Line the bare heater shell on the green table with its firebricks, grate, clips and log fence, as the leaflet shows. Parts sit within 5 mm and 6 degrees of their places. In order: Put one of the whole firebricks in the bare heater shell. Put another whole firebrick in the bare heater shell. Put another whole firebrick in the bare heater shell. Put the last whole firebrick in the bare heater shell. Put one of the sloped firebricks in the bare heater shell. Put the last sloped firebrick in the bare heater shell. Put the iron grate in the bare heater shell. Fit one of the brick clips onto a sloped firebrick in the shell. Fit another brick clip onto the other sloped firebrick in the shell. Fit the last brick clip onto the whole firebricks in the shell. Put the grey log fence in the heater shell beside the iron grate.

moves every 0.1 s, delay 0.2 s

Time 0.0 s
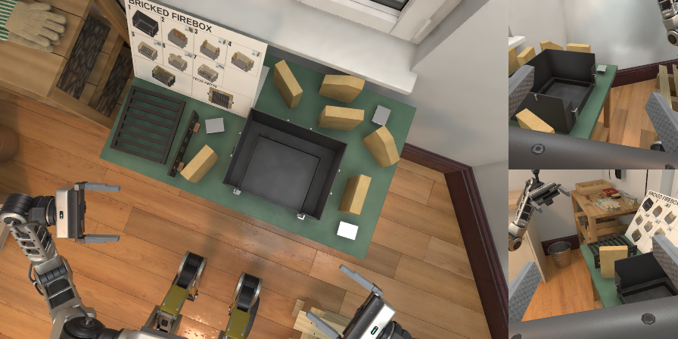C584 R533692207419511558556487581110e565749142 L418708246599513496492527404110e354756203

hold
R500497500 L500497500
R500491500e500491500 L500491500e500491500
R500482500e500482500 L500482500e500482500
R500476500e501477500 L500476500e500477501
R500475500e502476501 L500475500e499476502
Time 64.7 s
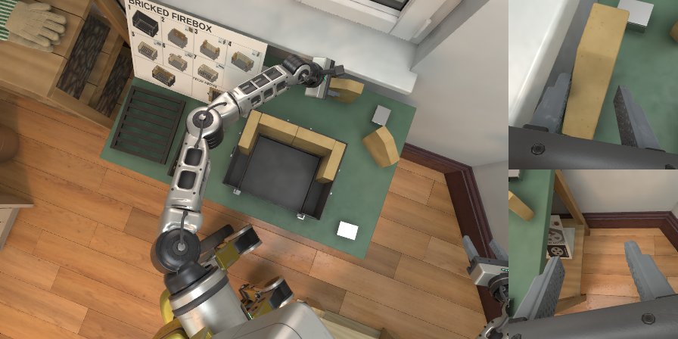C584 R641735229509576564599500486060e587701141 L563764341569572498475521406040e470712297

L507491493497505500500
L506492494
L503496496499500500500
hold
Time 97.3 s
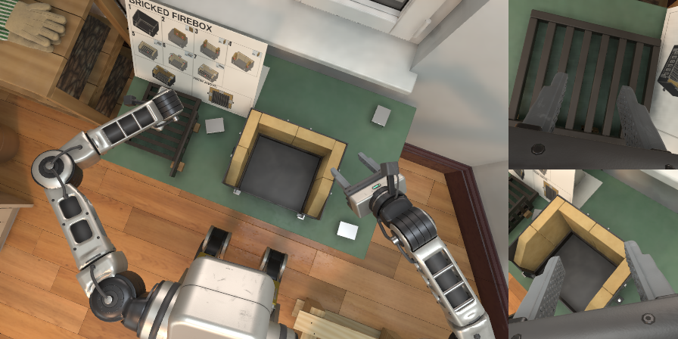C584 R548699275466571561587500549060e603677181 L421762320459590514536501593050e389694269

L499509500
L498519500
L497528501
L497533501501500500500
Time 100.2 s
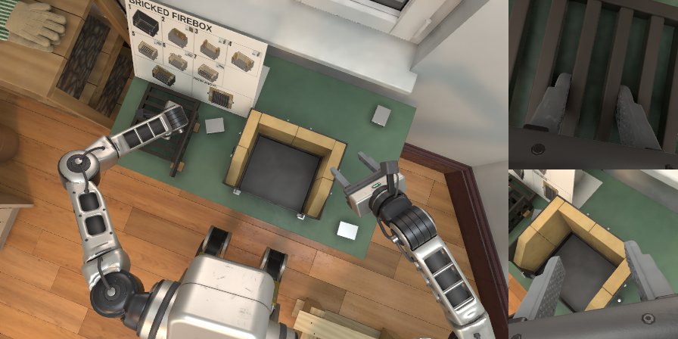C584 R548699275466572561587500549060e603677181 L417793320458590515536501593043e394706269

L502470501502500504500
L501472499502500504500
L501476500503500503500
L500479499502499504500
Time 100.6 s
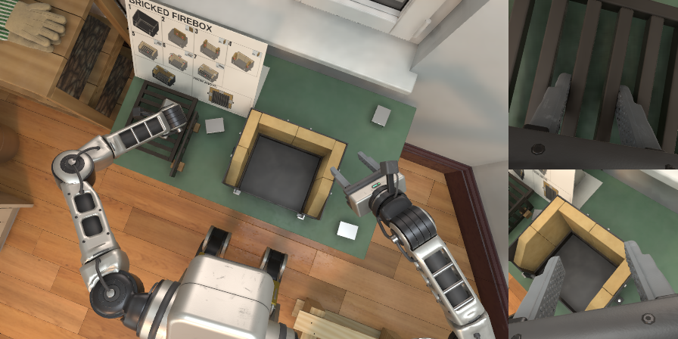C584 R548699275466572561587500549060e603677181 L416785320455588516536501593043e392702270

L500479500502500503500
L501479500502500502500
L501479499501500502500
L502481499
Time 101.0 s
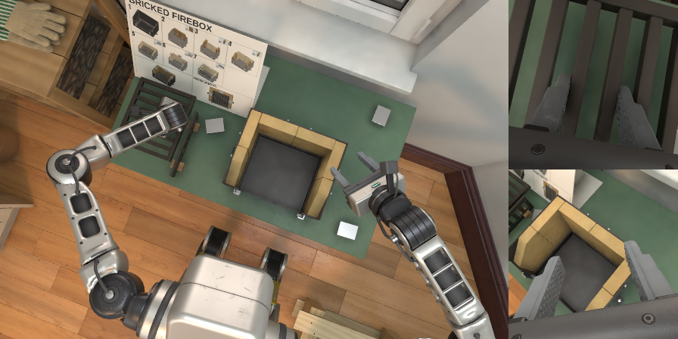C584 R548699275466572561587500549060e603677181 L416779320452586519536500593043e391700269

L502484499
L502488500
L502491500
hold
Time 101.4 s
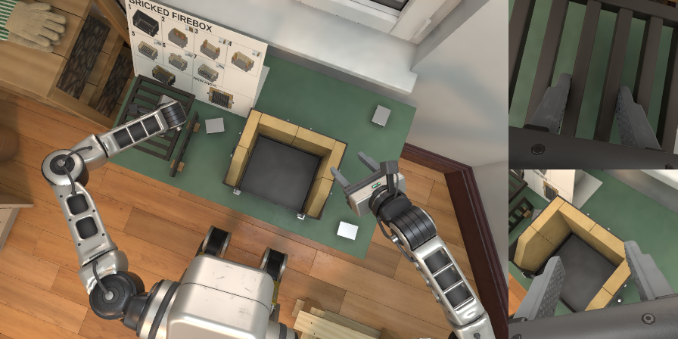C584 R548699275466572561587500549060e603677181 L416775320451585518536500593043e390699269

L502492499501500501500
hold
L502490499
L502488499
L502485499
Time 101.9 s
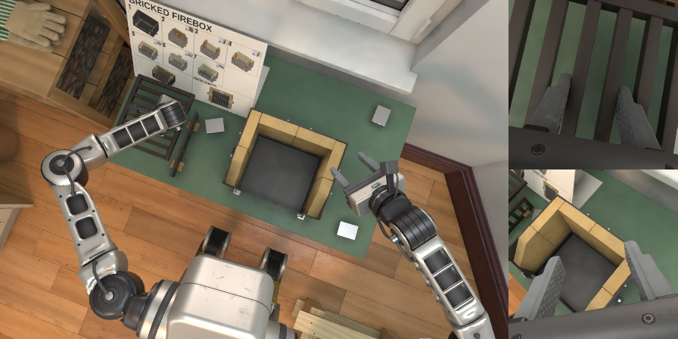C584 R548699275466572561587500549060e603677181 L416774320451585518536500593043e390699269

L502482499
L505480498501502501500
L508478497501503501500
L512478496501505501500
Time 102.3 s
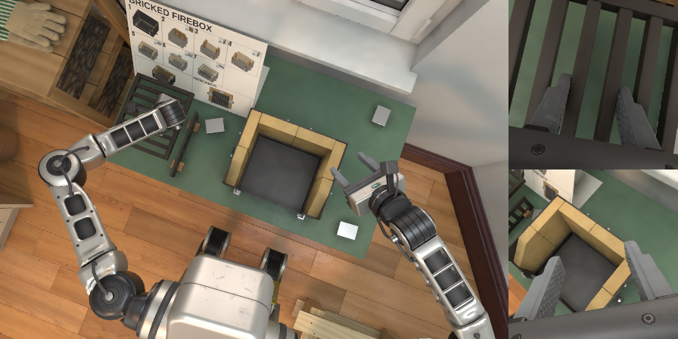C584 R548699275466572561587500549060e603677181 L416770320451585519537500593043e389697269

L513478495501506501500e500491501
L515480494501507501500e500491501
L514479494501507501500e502492502
L514479494500507501500e501494501
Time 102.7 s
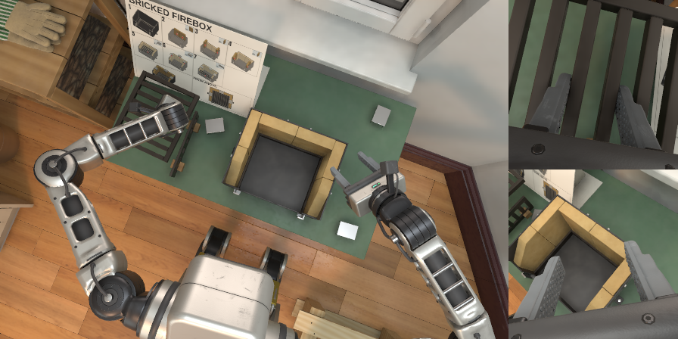C584 R548699275466572561587500549060e603677181 L421765318453585524545500589043e389695269

L515479495501507501500e501494501
L515480494501506501500e501494501
L515480494501506500500e501493501
L515479494501507500500e501493501
